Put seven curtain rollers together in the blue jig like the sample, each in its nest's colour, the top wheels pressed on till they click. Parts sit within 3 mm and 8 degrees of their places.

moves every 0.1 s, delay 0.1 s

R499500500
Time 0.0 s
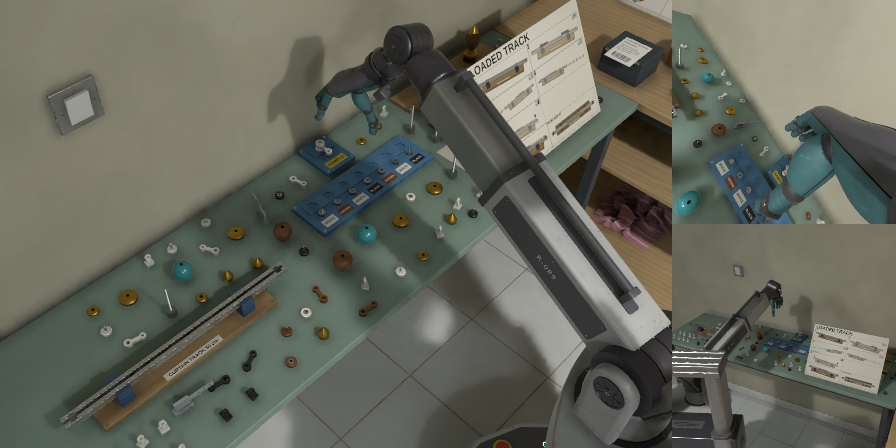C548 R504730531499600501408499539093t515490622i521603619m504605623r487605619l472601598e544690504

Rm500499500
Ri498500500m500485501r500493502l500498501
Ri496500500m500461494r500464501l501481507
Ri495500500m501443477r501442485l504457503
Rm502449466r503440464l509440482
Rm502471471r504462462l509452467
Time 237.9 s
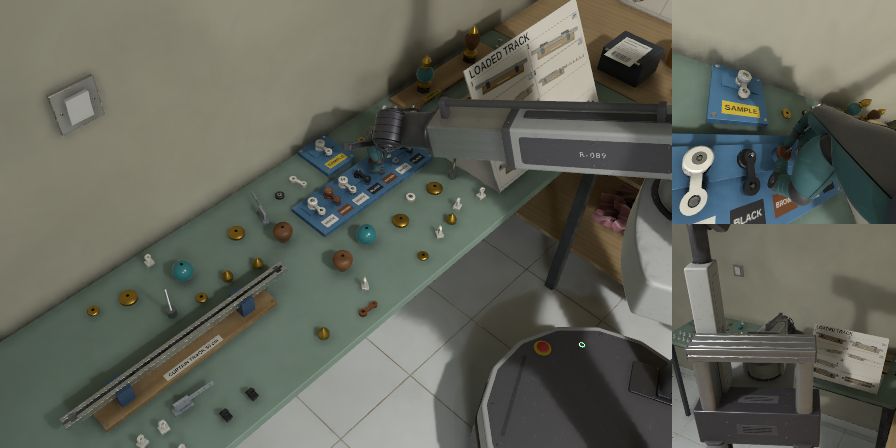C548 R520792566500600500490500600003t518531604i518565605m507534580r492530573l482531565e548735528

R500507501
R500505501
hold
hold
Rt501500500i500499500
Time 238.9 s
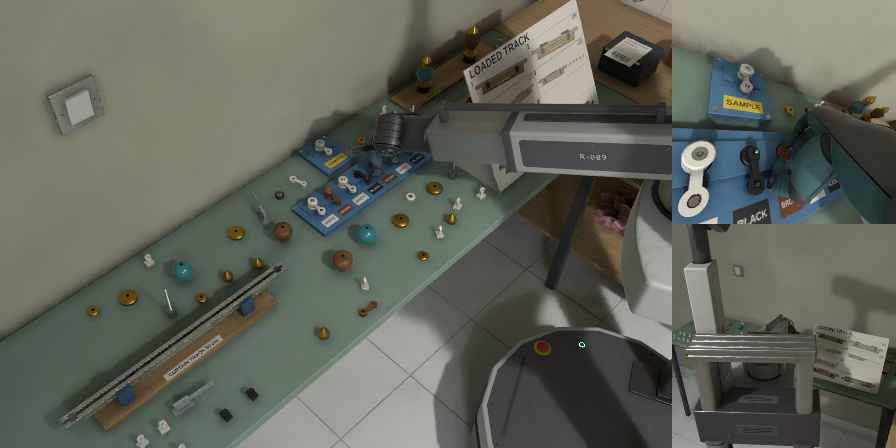C548 R521795566500600500490500600004t518530604i518564603m507534580r492530573l482531565e548737528

Rt499496501i499504501
Rt499496500i499505501
hold
Ri499504502
Rt501500500
R499500503t500501500i499504502
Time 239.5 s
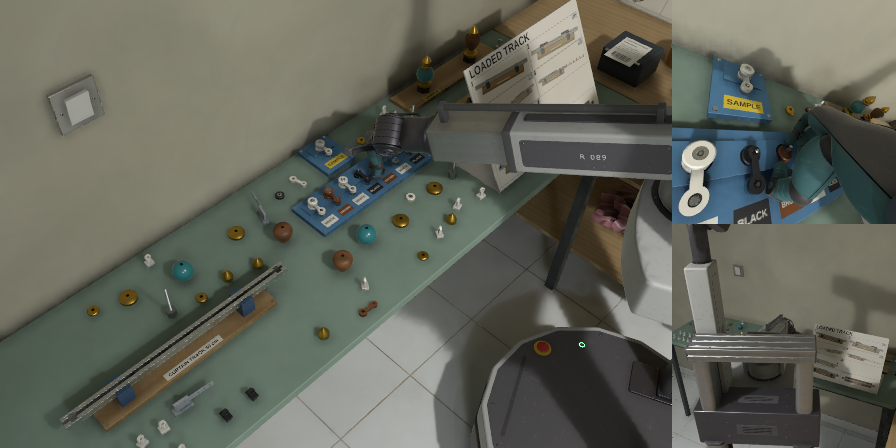C548 R521795566500600500490500600010t517526604i518567603m507534580r492530573l482531565e548737528

R499500506t500501500
R499500508
R499500507
R499498504i500500501
R499497503i500497499
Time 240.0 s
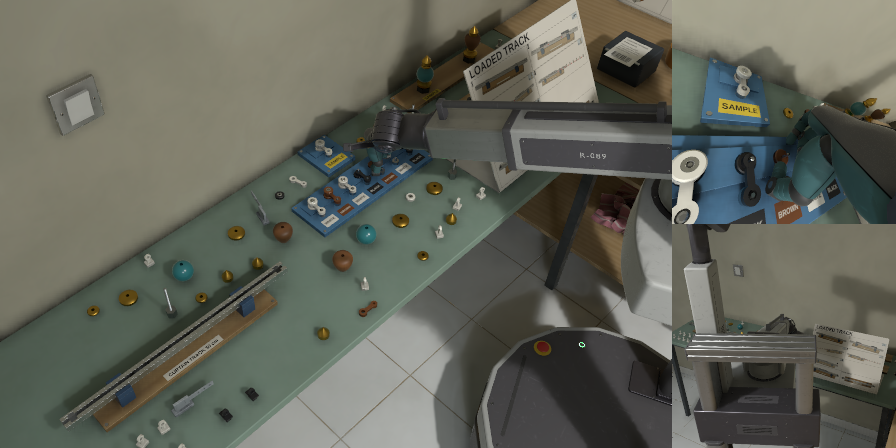C548 R520794568500600500490500600012t517526604i517571605m507534580r492530573l482531565e547737530

R500495501i501497499
R500492499
R500488498
R499484499500499500500m500501503r500501502l500501502
R495476500500493500500m500502505r500501503
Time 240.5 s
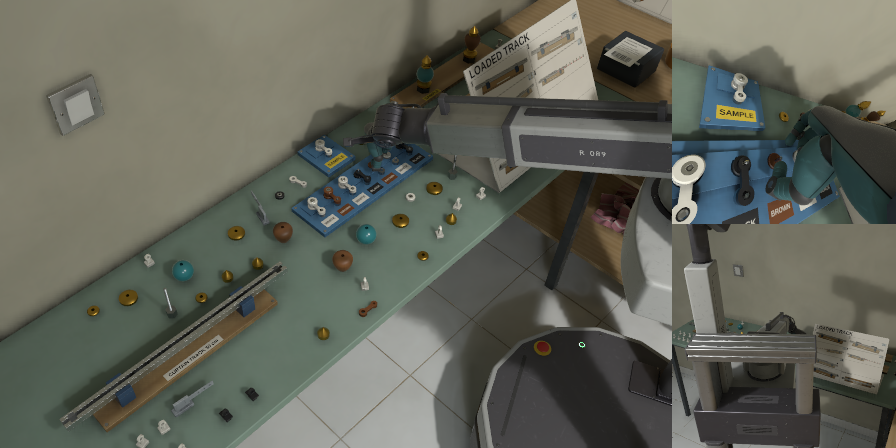C548 R520790568500600500490500599009t517527604i518568605m507534581r492530573l482531565e548734529

R489470499499487500500i499500501m499502506r500501504l500502505
R484474498499480500500l500501504
R480480498500473500500t500501500
R477487497500470500500i500499500
R477492497499470500500
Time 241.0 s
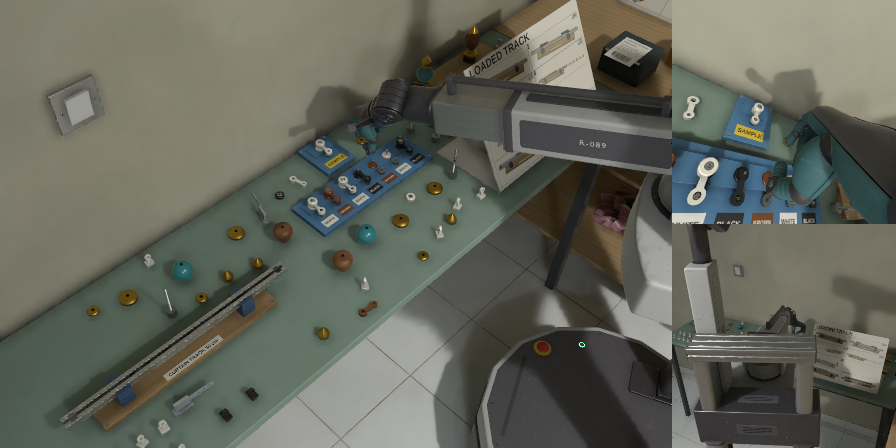C548 R513776567501600500456500590010t517527604i517568606m506536587r492531578l482532570e549722531

R477496497499470501500
R477498497499470501500
R477499497499470501500t500501500i500498499m500500499r500500499l501500500
R477500497499470501500m500501500r499500500l500500501
R477501497499469501500m500500499r500500499l501500500
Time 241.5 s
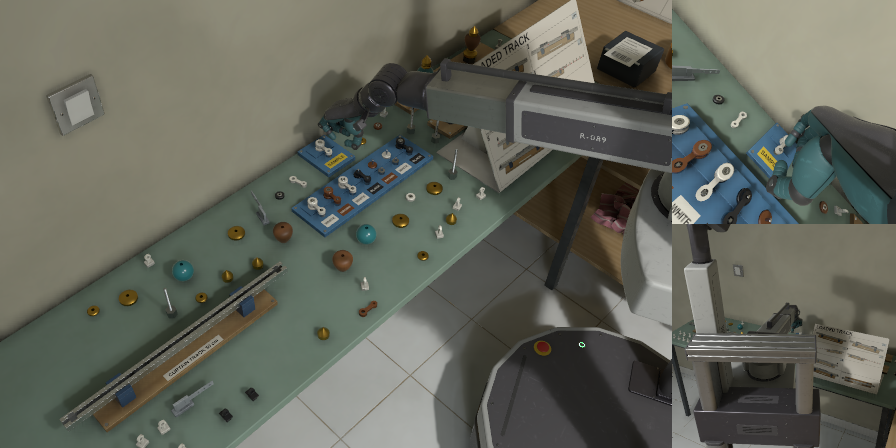C548 R501774565501600500417501556009t517528604i518568605m506536587r492531578l482532570e547720539

R478502497499470500500t500501500i500498500m500499498r500499497l501500498
R477502497499469500500t501500500i500499500m500500501r500500499l500500501
R477503497499470501500t500501500i500499500m500500499r500500498l500500499
R477505497499470501500i500501500m500501502r500501501l500501502
R477507497498470500500
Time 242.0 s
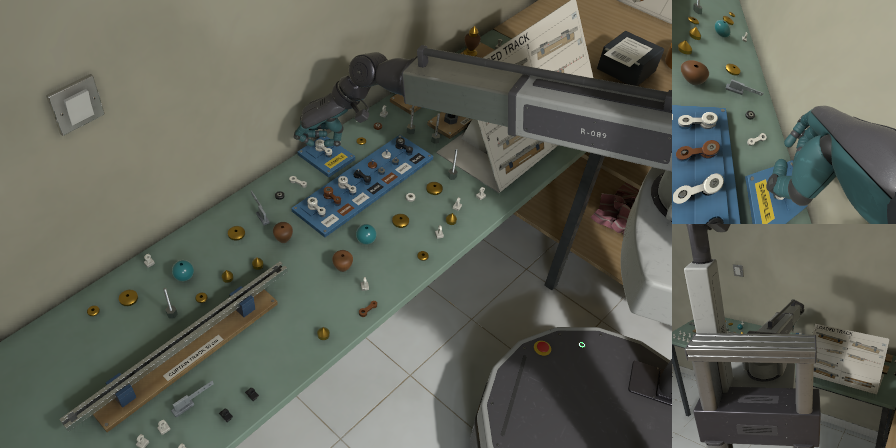C548 R488775563501600501400501496006t518529604i518566605m506536585r492531577l482532569e537721552

R478512497498470500500
R479517497499471500500
R482524498499477500500i500499500
R487528498499484500500
R494525499499491500500
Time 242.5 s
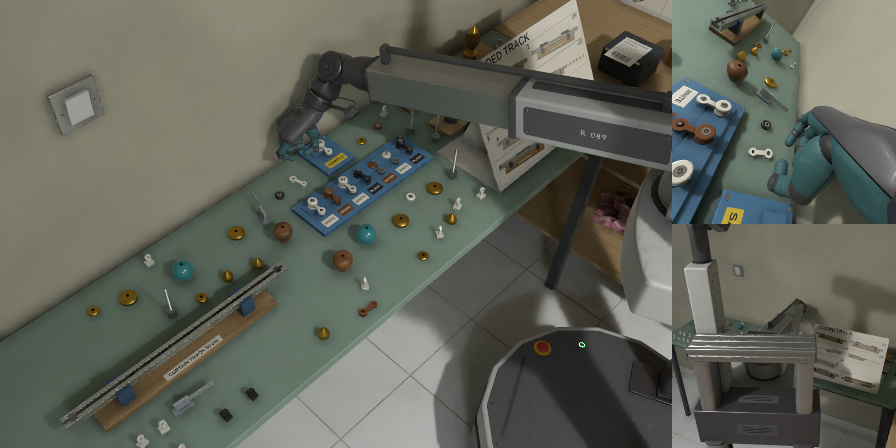C548 R477784561501600500414501449006t517530604i518566605m506536587r492532578l482533570e520728564

R498518500
R500510501
hold
hold
R500502495500499500500
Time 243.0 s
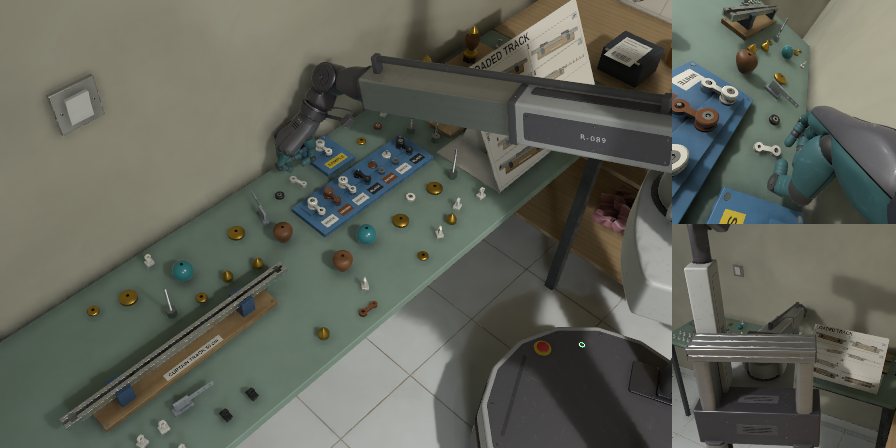C548 R476791561501600500417500445006t517530604i518566605m506536587r492532578l482533570e516736566

R500504491500498501500
R500509491500498501500
R501514493500498500500
R500515496
R500512499
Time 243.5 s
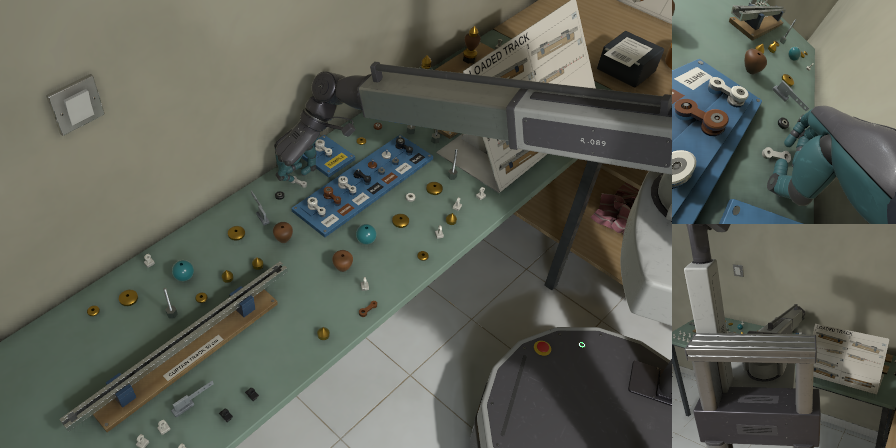C548 R476795557500600500418500442006t517530604i518566605m506536587r492532578l482533570e516739563

R500506500
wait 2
Rt500503500i500497499
Rt500505500i500495499
hold
Ri500496499
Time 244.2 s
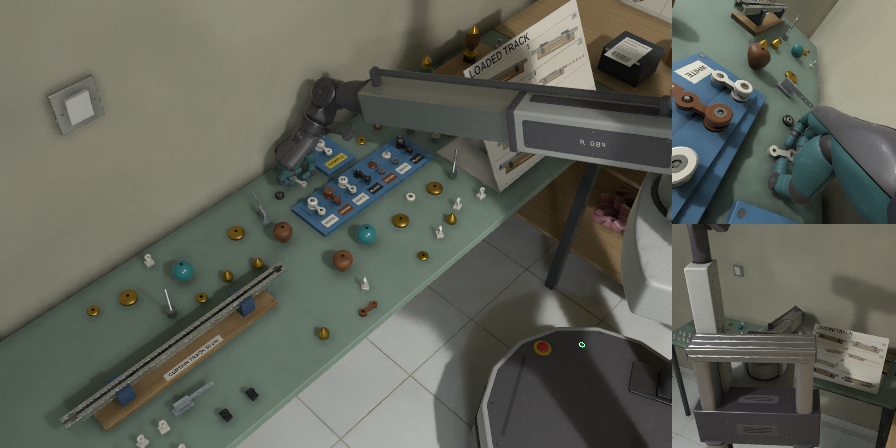C548 R476798557500600500419500442003t517532604i518564604m506536587r492532578l482533570e516742563

Ri500496499
Rt500501500i500496499
Rt500502500i500496499
Rt500503500i500496499
Rt500504500i500496499
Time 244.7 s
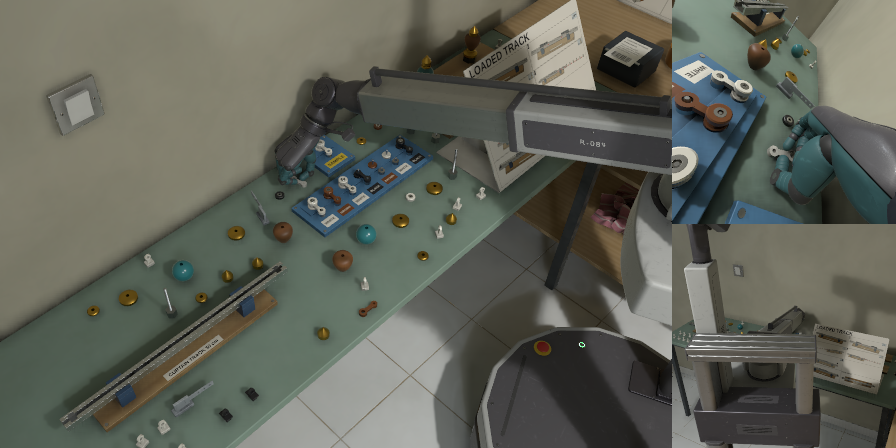C548 R476798557500600500419500442000t517536604i519558603m506536587r492532578l482533570e516742563

Ri500496499
Rt500501499i500499500m500500499r500499499l501500500
Rt501501498i501498499m500498496r500499496l501499497
R500499501t501503498i501497498l501499496
R500496501m500498496r500499496
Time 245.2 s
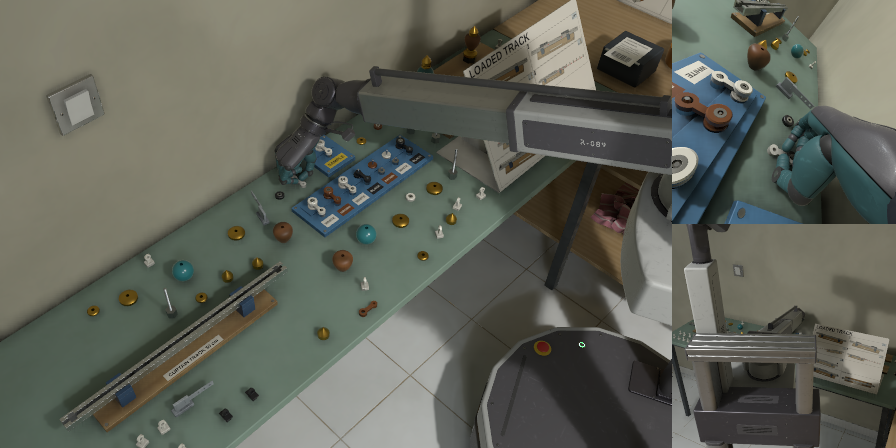C548 R476798557500600500419500442000t517537604i519556603m506536586r492531577l482532569e516742563

R500493500m500499496r500499496l501499496
R500492500m500499496r500499496
R500493500m500499497r500499496
Rm500500497
hold
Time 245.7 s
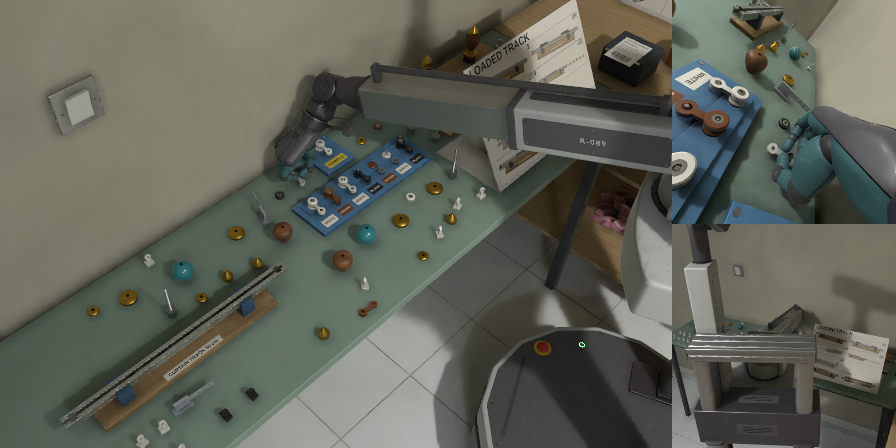C548 R476795557500600500419500442000t518538604i520554602m506533579r492530571l483531564e516739563

hold
R500492501
R501482501500502500500
R505474502500508500500
R510470503500515500500
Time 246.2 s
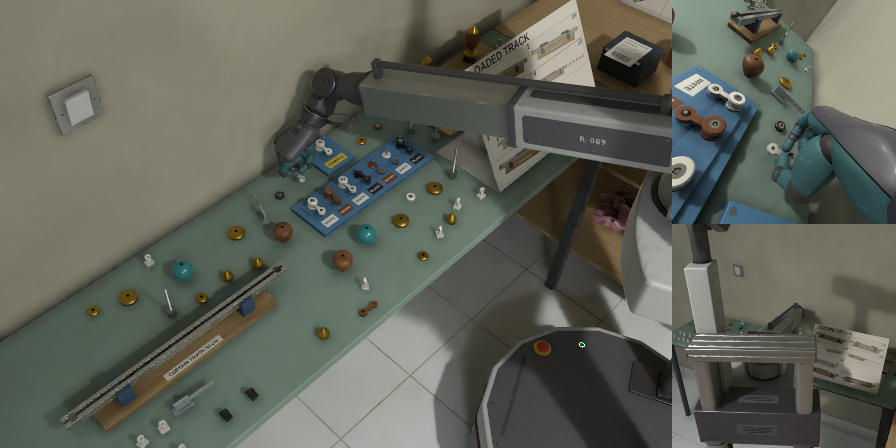C548 R476791557500600500418500443000t518538604i520554602m506534577r492530571l483531563e517736562

R514473504500522500500
R516481504500526500500
R517488505501527500500
R518492505501527500500
R517495505500527500500
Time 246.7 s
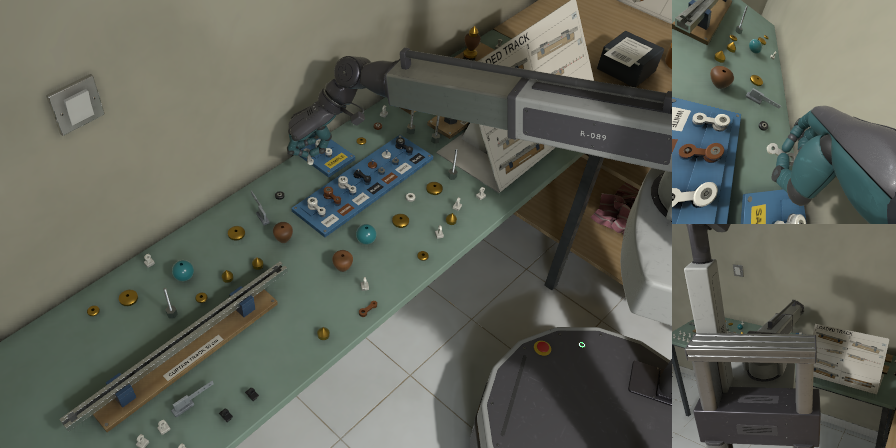C548 R484779559500600500402500481000t518538604i520554602m506534577r492530571l483531563e531725554

R517498505500527500500
R517499504501527500500
R517500504501527499500
R517500505501527499500
R517500505501527500500
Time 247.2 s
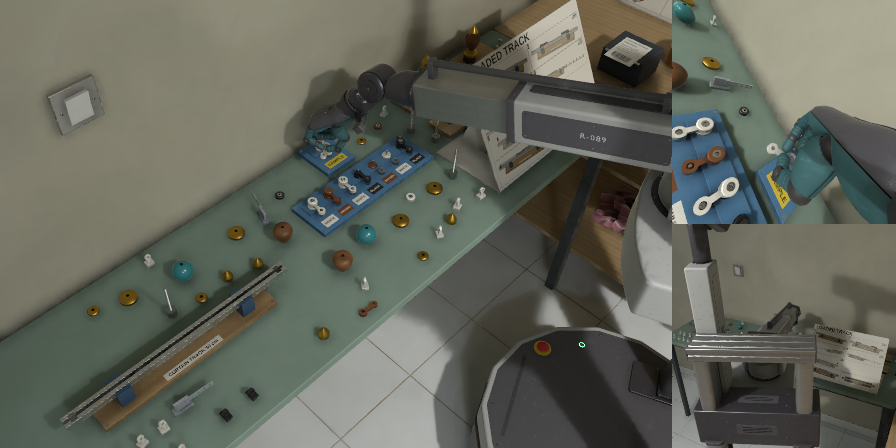C548 R492777561499600500404499527000t518538604i520554602m506534577r492530571l483531563e542723543

R516500505501527500500
R516501505501528499500
R517501505500528499500
R517500505500527499500
R517500505501527499500
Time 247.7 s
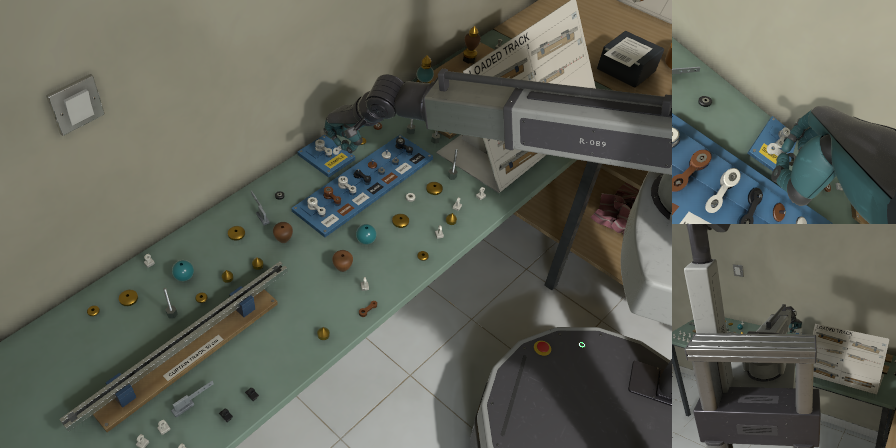C548 R503777564499600500434500575000t518538604i520554602m506534577r492530571l483531563e546722534

R517501505501528499500
R518501505500528499500t500503498i500499500m500500501
R517501505500527499500
R516501505501527499500
R517501505500528498500
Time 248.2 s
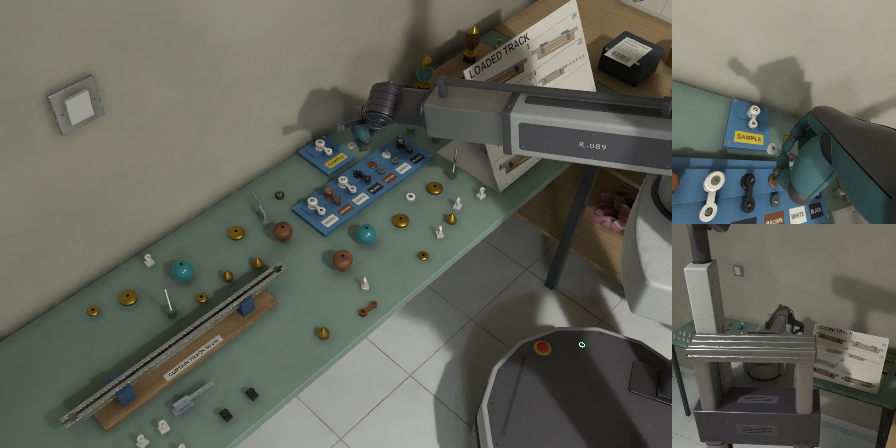C548 R512777566499600500475500597000t518538604i520555603m506534578r492530571l483531563e544722529

R517500505500528498500
R517500505500528499500
R517502505500528499500
R518503505500528499500
R517505505499527499500
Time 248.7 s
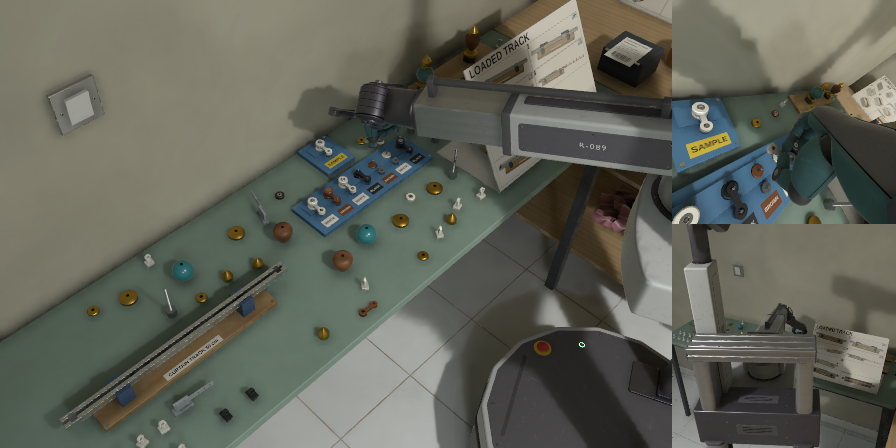C548 R522777569499600501533500595000t517539604i520555603m506534578r492530571l483531563e539723530

R517507505499527499500
R515512505499525499500
R513517504499521499500
R509519503500514499500
R504517502500507499500
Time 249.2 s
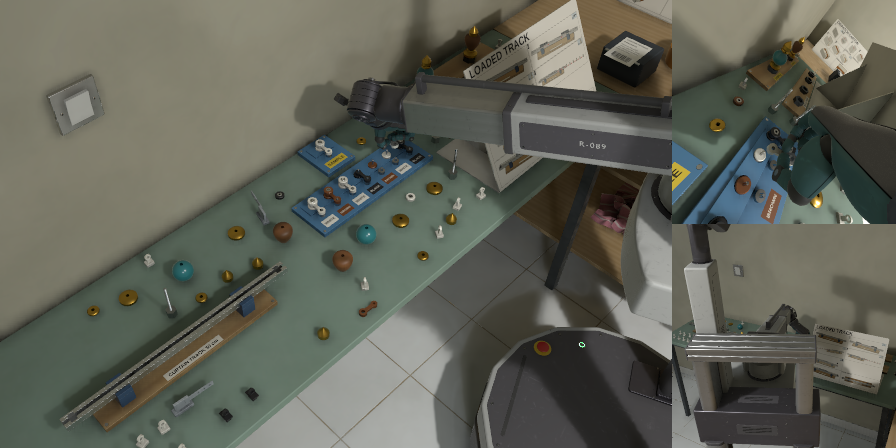C548 R531782571499600500572501569000t517539604i520555603m506534578r492530571l483531563e535727537

R501510500
hold
hold
R499500501
hold
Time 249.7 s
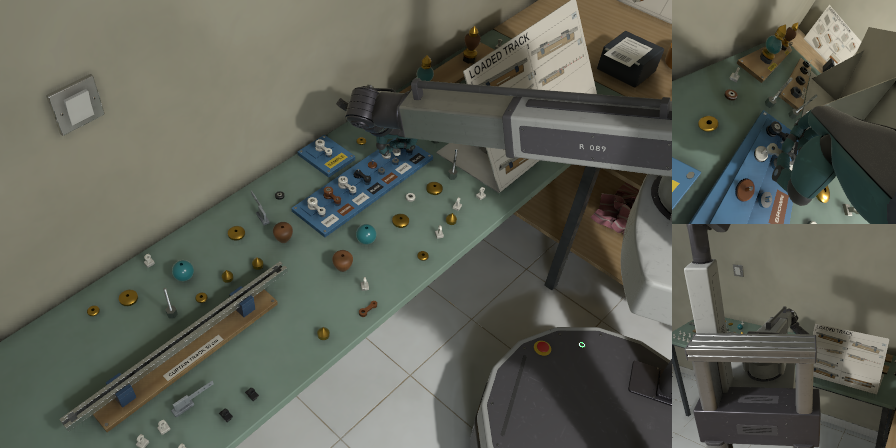C548 R532787571499600500577500564000t517539604i520555603m506534578r492530571l483531563e535731538

hold
R499502501500500499500
R498505502
R498505501
R499504501
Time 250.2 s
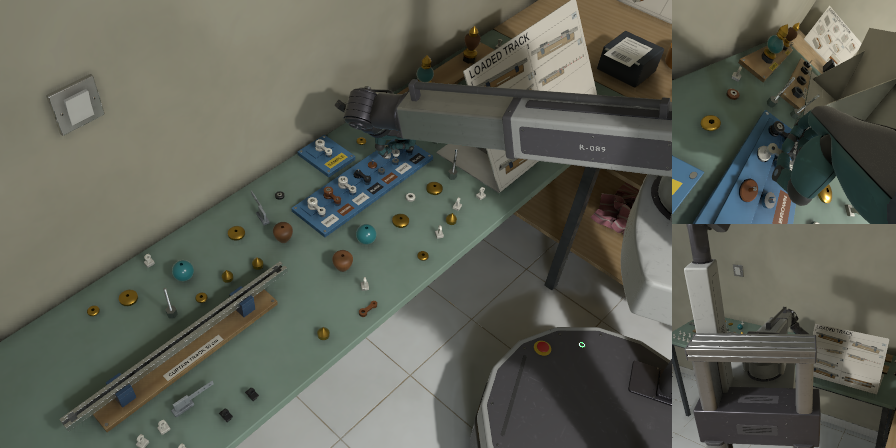C548 R531788572500600500577499564000t517539604i520555603m506534578r492530571l483531563e534733539

R500504500499501500500
R500505500
R500505501500500500500
R500506501
R501507501
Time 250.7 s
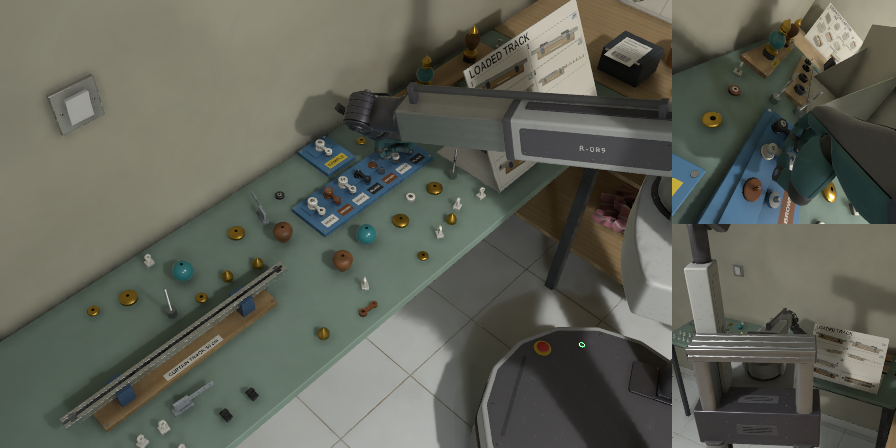C548 R531791572500600500577500564000t517539604i520555603m506534578r492530571l483531563e533735539

R500506500
R500504500
hold
hold
Rt501501500i500498499
Rt500501500i500499500r500500499
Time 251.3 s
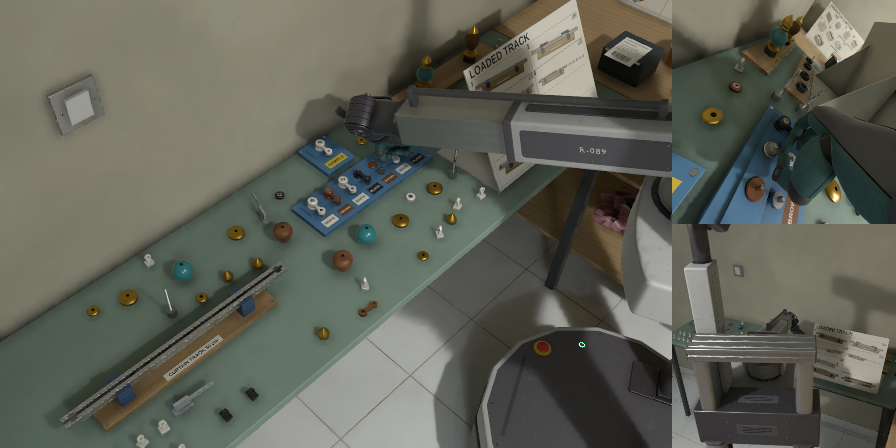C548 R532793572500600500577500564000t517539603i520555603m506534578r492530571l483531563e533737539

Rt500499500i500501500r500500499
Rr499500500
Rt500499500i500502500r499500500
Rt500498500i500502501r501500500
Rt500496500i500503501r501500500
Rt500495501i499506501m500501503r500501502l500501502
Rm500502506r499501503l500500504
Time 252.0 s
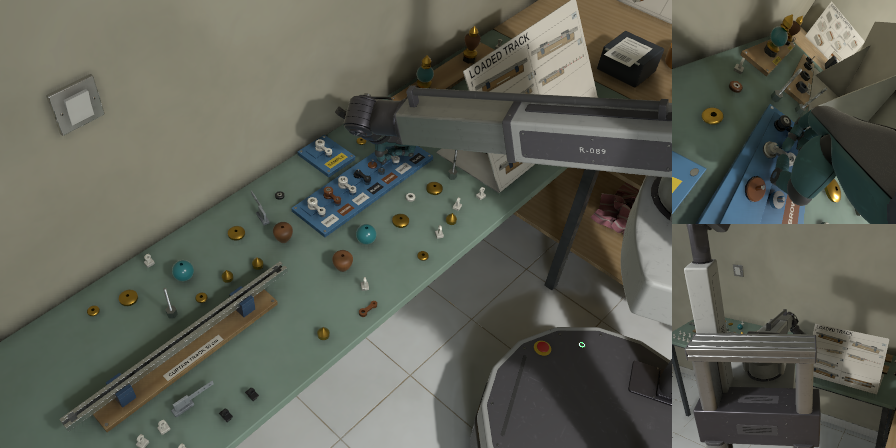C548 R532793572500600500577500564000t518535603i520558604m506534578r493530571l483531563e533737539

Rt500499500m500502506l500500504
R499498501i499501500m500501505r499501503l500500504
R499491501r500501503
R500483499500498500500m500501502l500501502
R498475494500492500500l500501502
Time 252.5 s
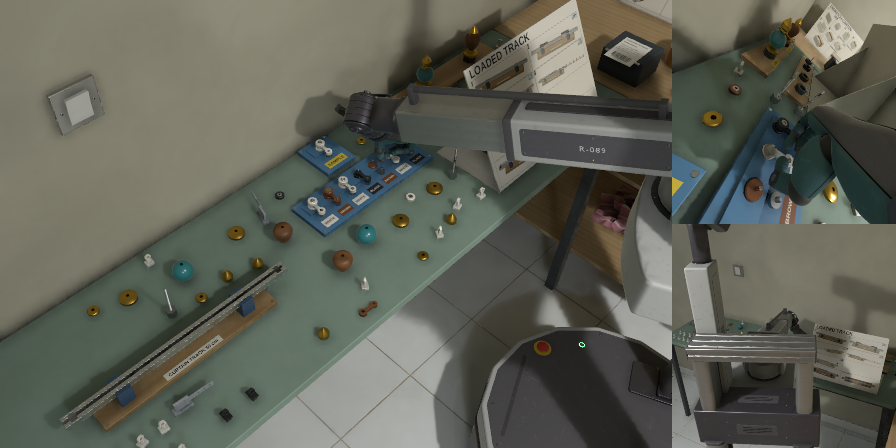C548 R532790572500600500577500564001t518533604i518563604m506536586r492531577l482531568e533735539

R496469489500485500500t500499500r500500501
R495473483500477500500l500501502
R493481478499471500500
R493488476499469500500
R493492476500468500500
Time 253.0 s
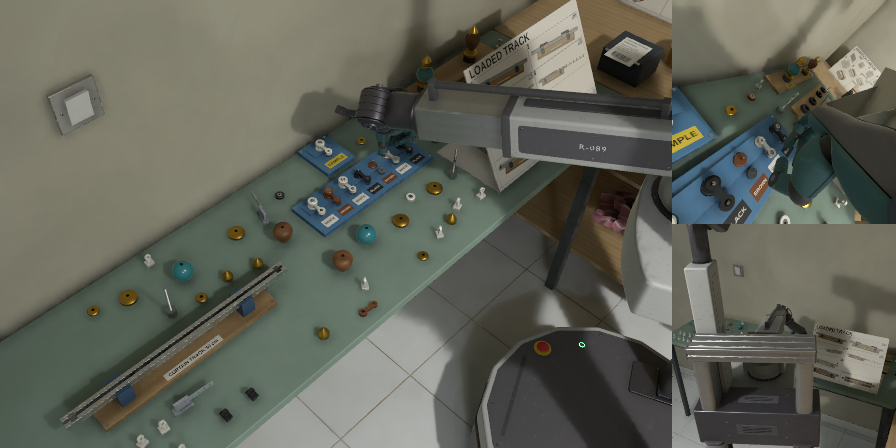C548 R529777563501600499545500589002t518533604i518563604m506536587r492532578l482532571e540723528

R493496476500468500500
R493499476499468501500t500499500i500501500
R494500477499469501500
R494501476499469500500
R493501476499469500500
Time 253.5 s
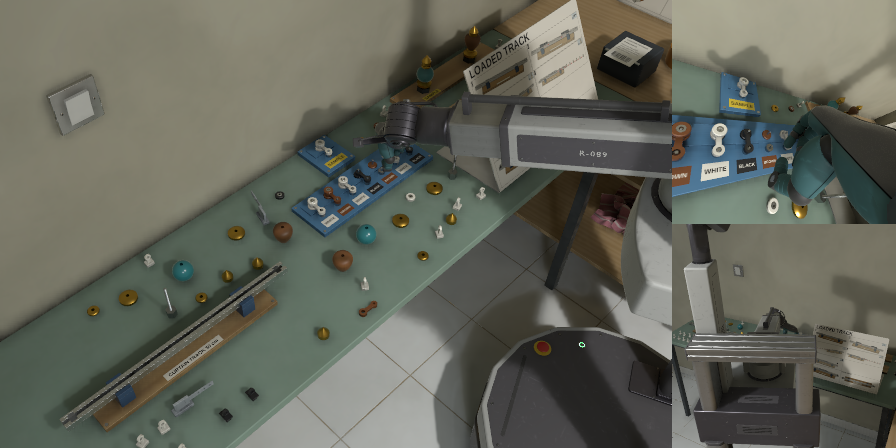C548 R525775549501600500486500599003t518532604i518564604m506537587r492532578l482532571e554720514

R493501476499468501500
R494500476499468501500
R494500476498468501500
R494501476498468500500
R494501476499468500500t500499500i500501500
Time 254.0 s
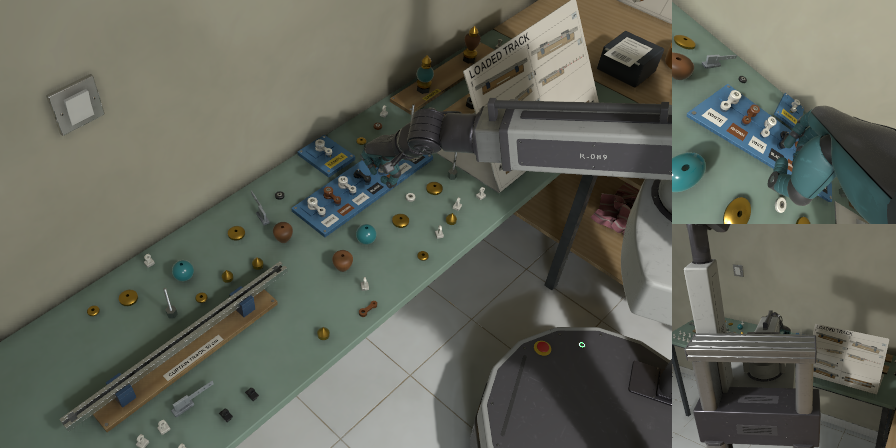C548 R522775535501600500431501573003t518532604i518564604m506537587r492532578l482532571e565720508

R494501477498469501500
R494501476498468501500
R494501476498468500500
R494501475498468500500
R494501476498468500500
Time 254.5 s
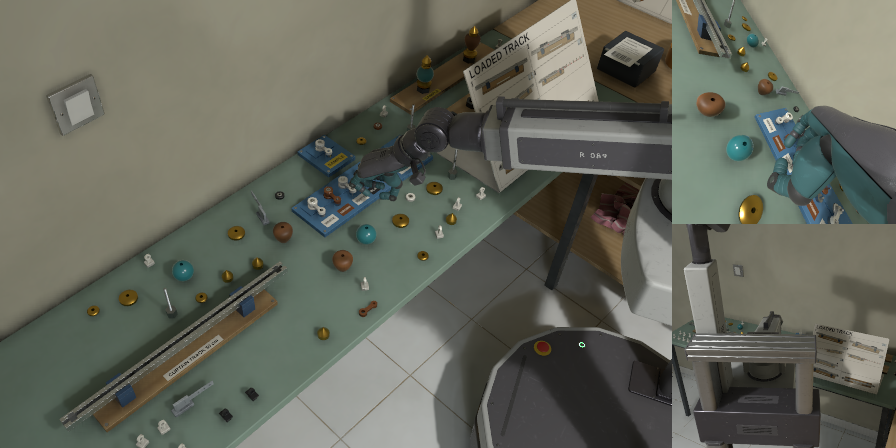C548 R519775521501600501402501521005t518531604i518565604m506537587r492532578l482532571e569720509

R495500476498468500500
R495500476497468500500
R495501476497468500500t500499500i500501500
R495501475498468500500
R495500475498468500500
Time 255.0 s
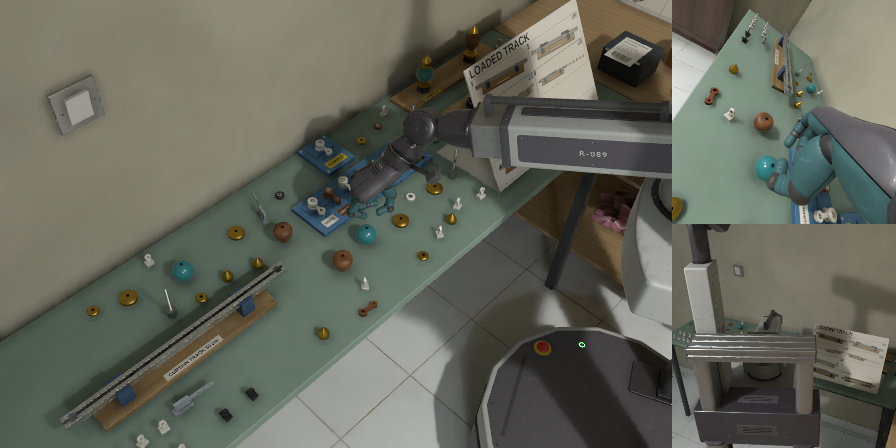C548 R516776507500600501408501461005t518531604i518565604m506537587r492532578l482532571e563720512

R495500476498468499500
R495500476498468499500
R495500475498468499500
R496500475498468499500
R496500475498468499500
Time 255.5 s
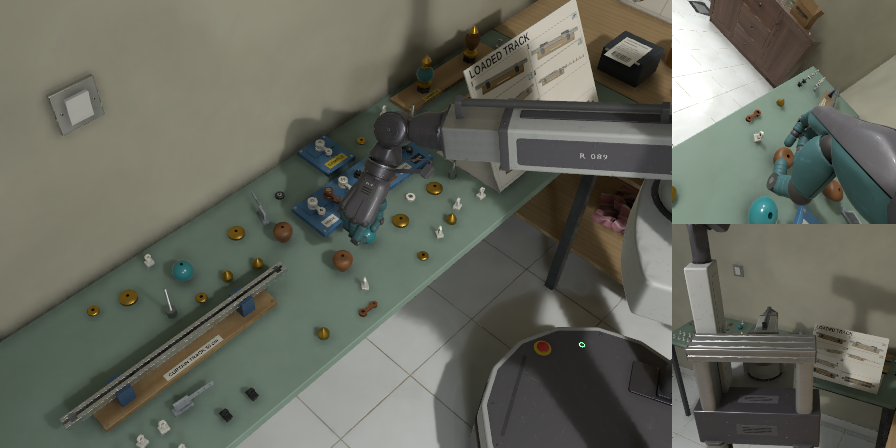C548 R514775495500600501442501419006t518530604i518565604m506537587r492532578l482532571e550720511

R496500476498469499500
R496500475499468499500
R496501475499468499500
R496503475499468499500
R497505476499468499500
